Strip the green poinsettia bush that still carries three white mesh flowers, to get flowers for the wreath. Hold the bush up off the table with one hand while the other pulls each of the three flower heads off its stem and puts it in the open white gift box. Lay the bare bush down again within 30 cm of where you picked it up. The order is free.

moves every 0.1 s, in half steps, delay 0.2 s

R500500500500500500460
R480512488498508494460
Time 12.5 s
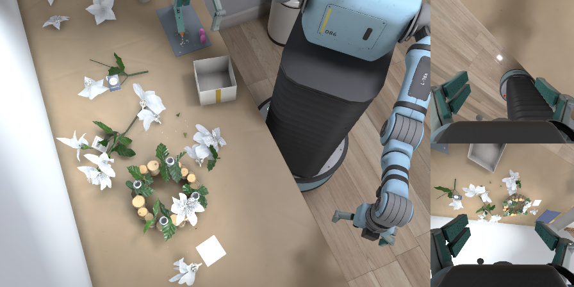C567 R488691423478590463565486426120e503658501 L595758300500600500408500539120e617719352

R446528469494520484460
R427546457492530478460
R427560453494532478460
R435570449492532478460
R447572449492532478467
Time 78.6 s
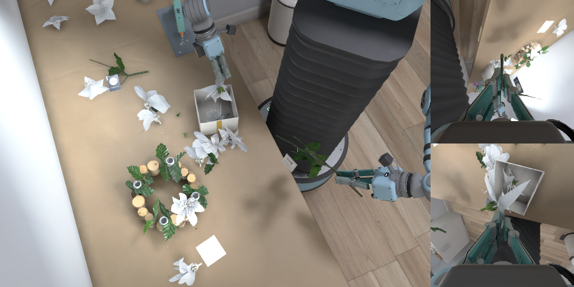C567 R504749418530590470465540585004e480667487 L585747332426560529442463428002e645714373

R499504502 L498498499499500502500
R496522502 L493496495491508506500
R494542501499500502500 L487492491480514511500
R497562501 L484488489475518515500
R498574499 L482486487475518515500
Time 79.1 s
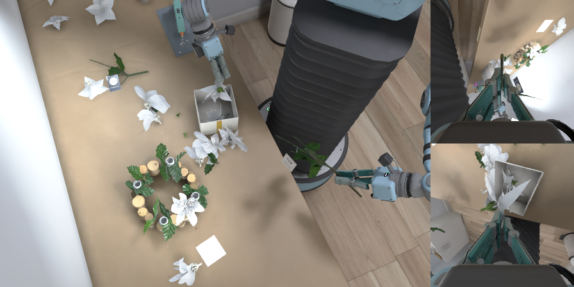C567 R503752418531590470465541585004e485678491 L584747331425559529440458432002e644713372

R501574498 L484486489475518515500
R503566499 L484488489475518515500
R503558502 L484488489474518513500
R502544501502500501524 L485488490476516513500
R501524498 L490490493484510509500
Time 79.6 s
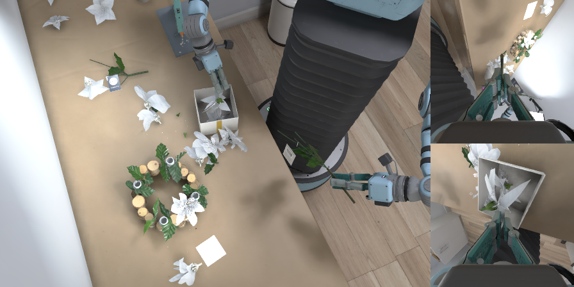C567 R503770418531590469465541584004e501702491 L580744328422556529438436455002e641711369

R502506497 L497496498
R501498498
hold
hold
hold
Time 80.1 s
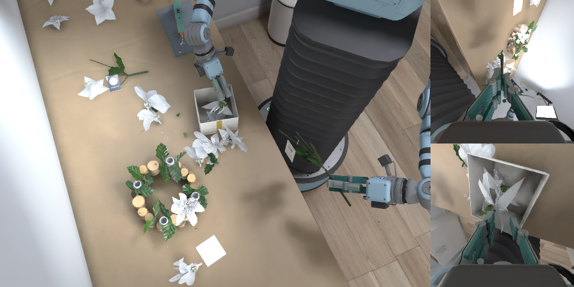C567 R503774418531590470465540584030e503706490 L578742327421555528438430465002e640710368

hold
hold
hold
R495482504506506509500 L493494495488506506500
R492464509512510518496 L487488491479514512500
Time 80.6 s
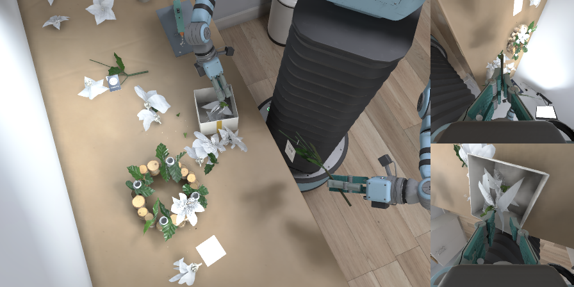C567 R503774418531590470465540585030e503706490 L578742327421555528438430465002e640710368

R494466513513512524500 L482486490474518513500
R495478511513512524500 L482486490473516515500
R496492512512514525500 L482486490473516515500
R496504512513514526500 L484486491474516513500
R498510513513516526500 L484486491473516515500
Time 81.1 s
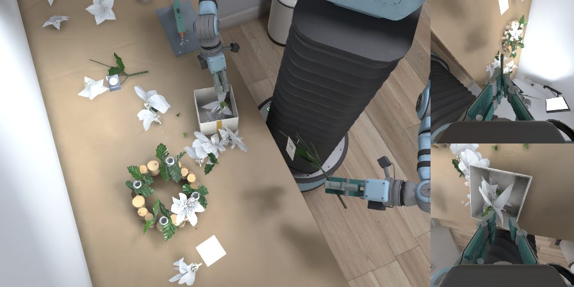C567 R502768420514596476467527590026e501702493 L574740325419552528443419485002e638708367

R499512512513516526500 L485484490473516515500
R499512512513516526500 L485484490472516512500
R501512513515516525500 L482484490472514512500
R500512510512512521500 L481486492474514513500
R499518509510510517500 L483486493473516515500
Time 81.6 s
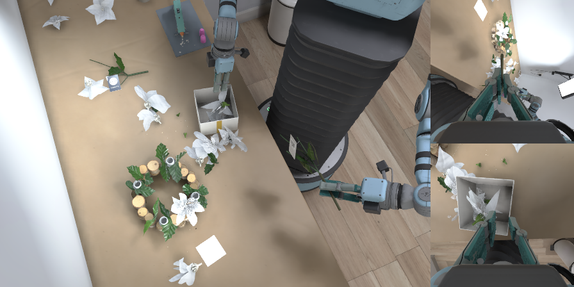C567 R501770423488598487476510596026e516714490 L570736322417548528454412515002e635705364

R494528505506506512500 L484484491471514514500
R492536502 L484484491472514512500
R491540499 L483484493472514512500
R491538499502500501500 L485484494474514513500
R494524501 L491490496483508507500
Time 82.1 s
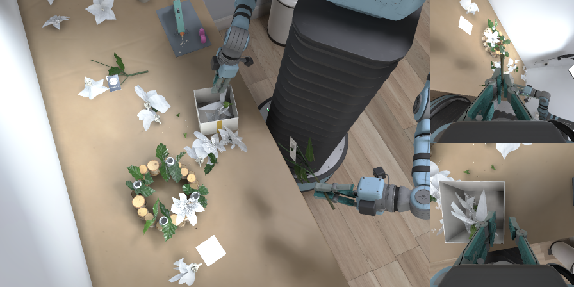C567 R500776425475597495482501598026e529721486 L566732320415545527469415543002e632702362

L497496498493502503500
hold
hold
hold
hold
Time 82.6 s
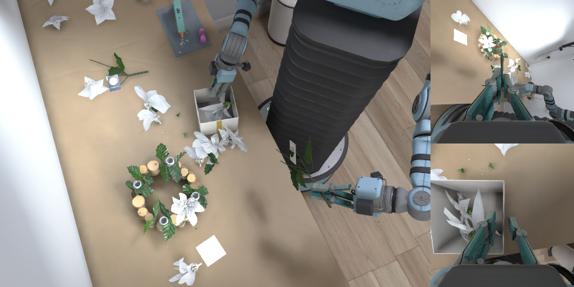C567 R498781425475597496482500598026e530722485 L563730319414543527477420555002e631700361

hold
hold
hold
hold
R500500500500500500482 L497496498493504503500
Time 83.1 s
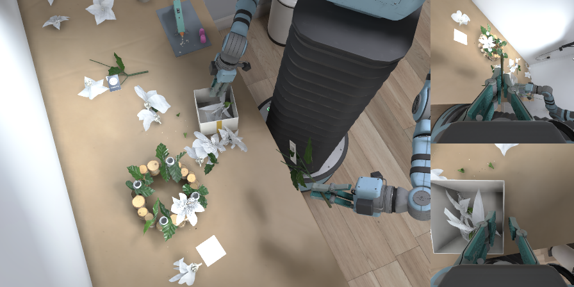C567 R498781425475597495482500598026e530722485 L563730319414543527477420555002e631700361

R499500504 L492492497487506505500
R499500512 L490490498484508509500
R499500519 L490490498484508509500
R500500532 L491490496483508507500
R501500544 L491490496483508507500
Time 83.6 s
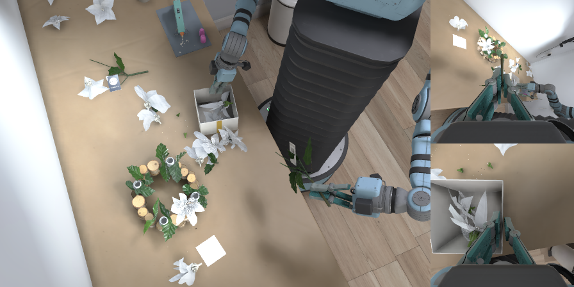C567 R498781426475597495482500598006e530722486 L562729319413542527482424562002e630699360

R500500556 L492490497483508507500
R499500565 L492490497483508507500
R498500569 L491490496483508507500
R499500568 L490490498483506507500
R499500560 L491490499483506507500
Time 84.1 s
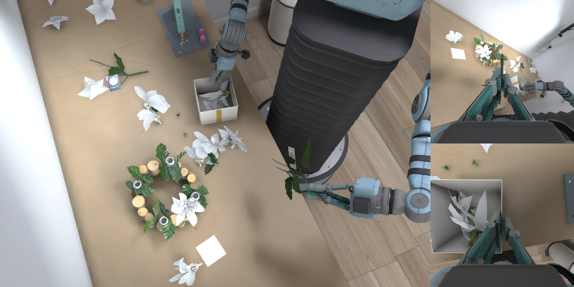C567 R498781440475597495482500598006e523710502 L559726317413540527493435575002e628696359

R500500553 L491490499483508507500
R500500539 L491490496484508509500
R499500529 L491490496484508509500
R500500517 L491490496484506506500
R499500509500500500518 L492492497484506506500
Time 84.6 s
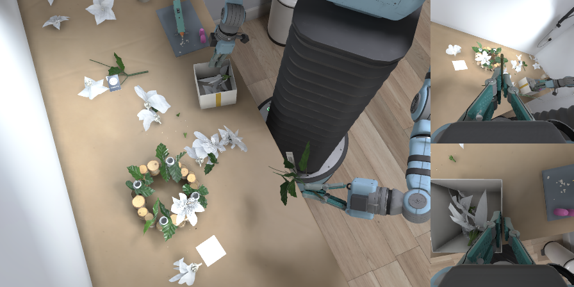C567 R498781453475597495482500598006e518700510 L557724317412538527502446584002e627695358

hold
L498498499
hold
R503496499
R507478500
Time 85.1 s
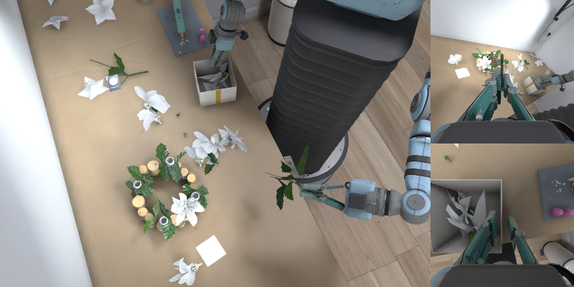C567 R498781455475597495482500598024e517697511 L555722316411537527508455589002e626693357

R510458502
R512444504
R514442505
R509462501
hold
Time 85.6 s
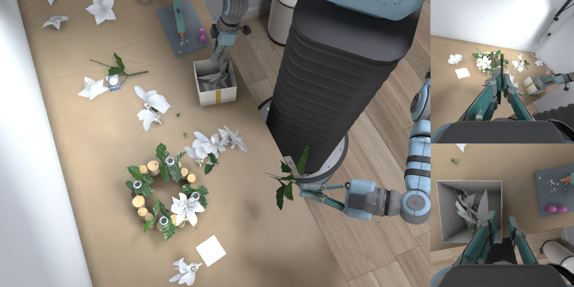C567 R500773455475597495482501598024e510691512 L555722316411537527508455589002e626693357

R500500500
hold
R501498496 L502498501
R497496462494506491500
R495494426490510483500
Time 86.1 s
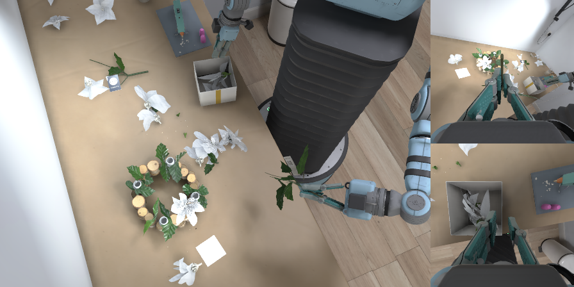C567 R501768456475597495482500598024e506686512 L555722316411537527508455589002e626693357

R493490408488512479500
R492490402484512477519
R495494402484514477500
R500502405484514477500
R506508407483512479500
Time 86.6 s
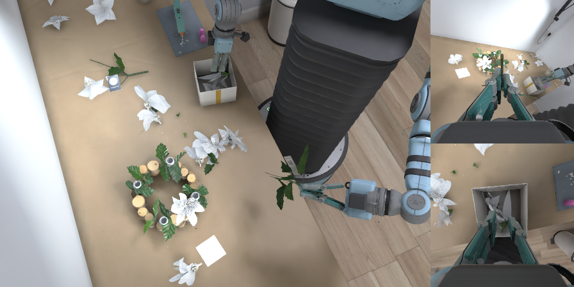C567 R500767438488599489491510599026e502694502 L555722316411538527508455589002e626693357

R508512404483512479500
R508516404483512479500
R508516404483512479500
R510516405483512479500
R510514412485512480500
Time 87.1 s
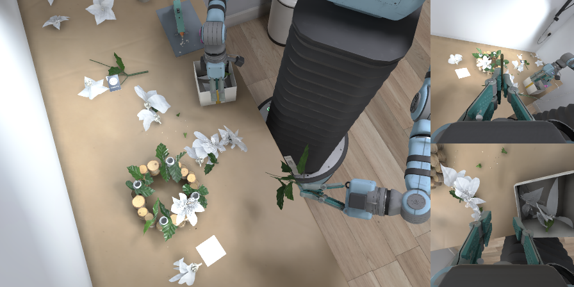C567 R501770413507597477506523597043e509713485 L555722316411538527508455589002e626693357

R506506446489508488500
R502500480
hold
hold
R501500503
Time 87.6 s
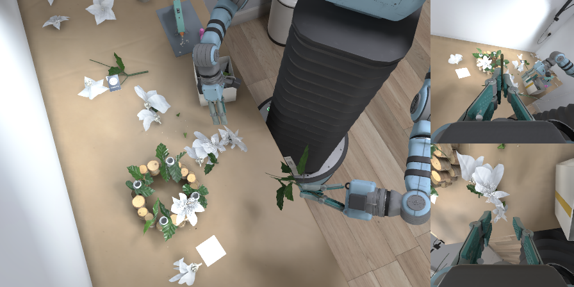C567 R503772395519593467517530594043e513720471 L555722316411537527508455589002e626693357

hold
R506504499501496506486
R517510497499486516500
R525514495497478522500
R527514497497476525500
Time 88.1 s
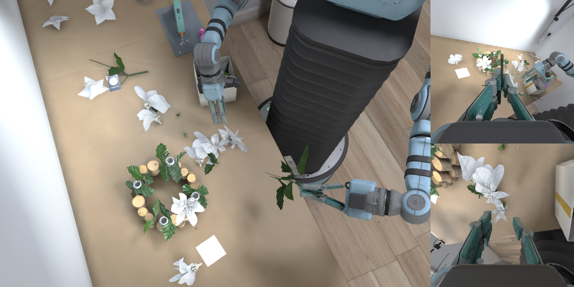C567 R503773395516593467514531594035e516721471 L555722316411538527508455589002e626693357

R527514497498476523500
R528514495498478523500
R528514495497478525500
R527514497497476525500
R527514497498476523500
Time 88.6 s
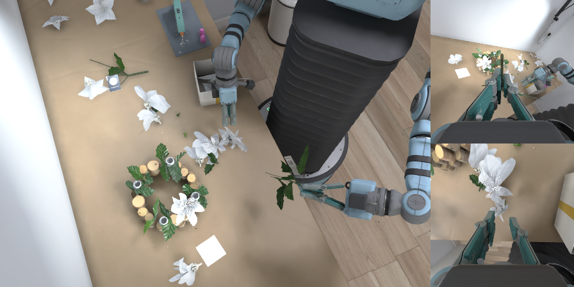C567 R510777394504594467489533594029e527725470 L555722316411537527508455589002e626693357

R527514497498478523500
R528512495497478525500
R528512495499476526500
R521510498499482519500
R510504500499492509500
